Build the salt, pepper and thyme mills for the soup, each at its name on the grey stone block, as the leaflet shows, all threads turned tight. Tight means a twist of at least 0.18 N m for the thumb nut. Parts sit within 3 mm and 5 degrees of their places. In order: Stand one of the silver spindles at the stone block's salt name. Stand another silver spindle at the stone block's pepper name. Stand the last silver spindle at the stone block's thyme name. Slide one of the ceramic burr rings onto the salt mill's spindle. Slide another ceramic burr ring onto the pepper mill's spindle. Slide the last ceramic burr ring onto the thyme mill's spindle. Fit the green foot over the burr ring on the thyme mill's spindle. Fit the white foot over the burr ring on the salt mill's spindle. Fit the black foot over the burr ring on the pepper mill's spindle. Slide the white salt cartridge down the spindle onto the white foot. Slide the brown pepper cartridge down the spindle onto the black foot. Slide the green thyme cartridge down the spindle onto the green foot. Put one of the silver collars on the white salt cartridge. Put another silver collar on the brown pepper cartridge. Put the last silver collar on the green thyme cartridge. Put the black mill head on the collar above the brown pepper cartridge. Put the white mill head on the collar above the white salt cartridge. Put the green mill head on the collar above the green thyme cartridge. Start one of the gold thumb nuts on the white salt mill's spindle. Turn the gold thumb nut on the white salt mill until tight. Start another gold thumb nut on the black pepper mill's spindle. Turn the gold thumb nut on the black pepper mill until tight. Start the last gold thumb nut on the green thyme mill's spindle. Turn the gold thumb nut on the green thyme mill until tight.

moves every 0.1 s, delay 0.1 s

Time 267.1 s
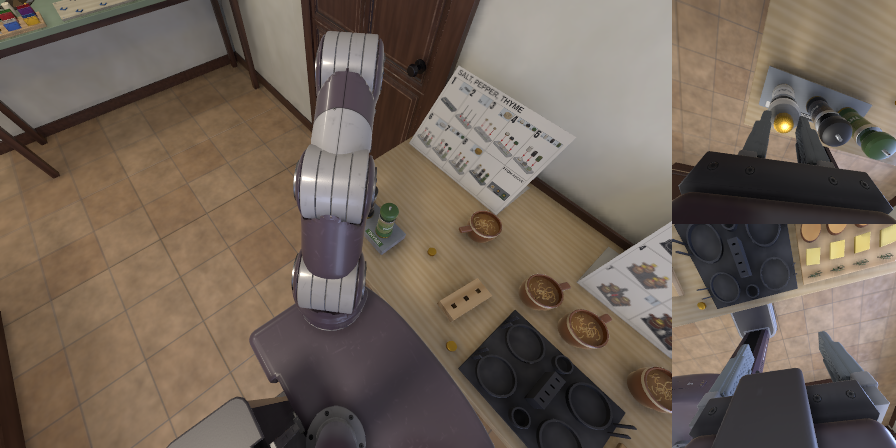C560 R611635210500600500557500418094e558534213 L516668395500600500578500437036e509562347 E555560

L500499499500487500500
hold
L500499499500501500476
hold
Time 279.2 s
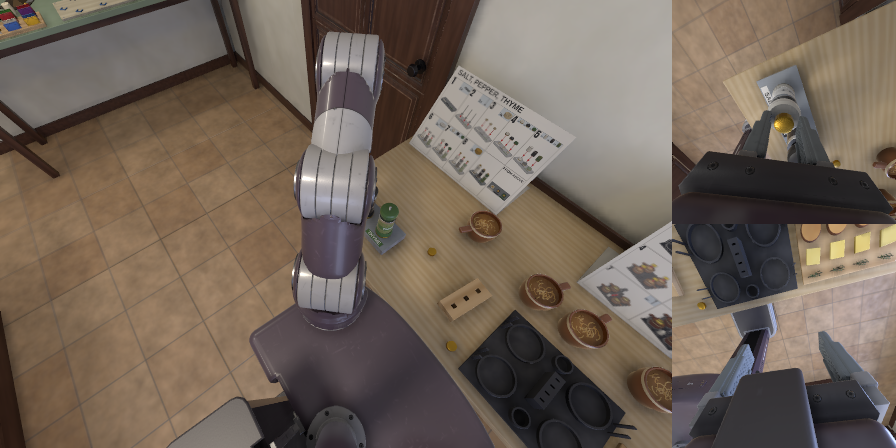C560 R611635210500600500557500418094e558534213 L515668395500600499600500509036e509562347 E555560

L500499499500448500500
L500499499500446500500
L500499499501446500500
L500499499501447500500
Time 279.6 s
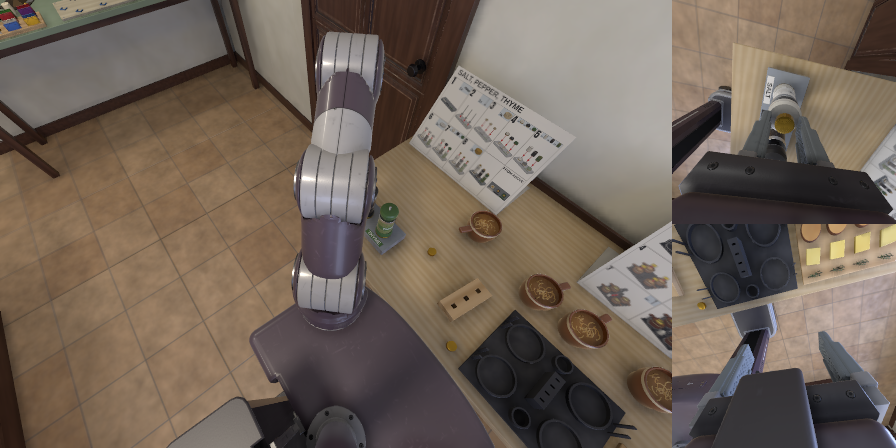C560 R611635210500600500557500418094e558534213 L515668395500600499571501571036e509562347 E555560

L500499499500447499500
L500499499500446499500
L500499499500446500500
L500499499499446500500
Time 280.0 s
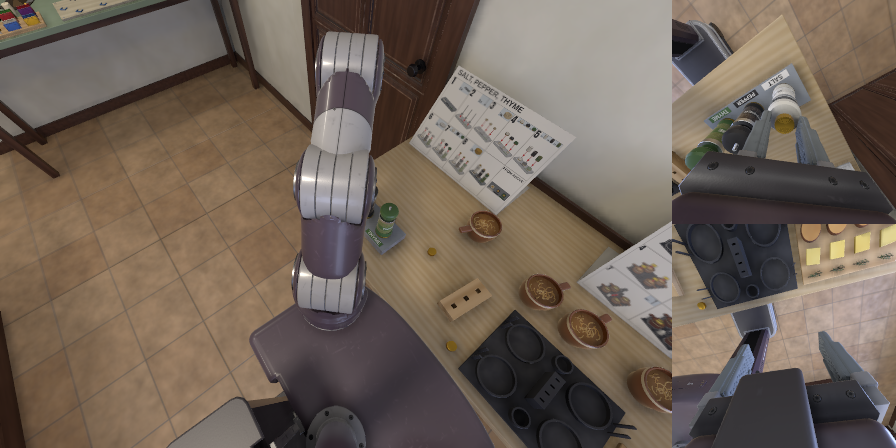C560 R611635210500600500557500418094e558534213 L515668395500600500500500600036e508562347 E555560

L500499499500446499500
L500499499500446499500
L499499499500447499500
L499499499500447500500
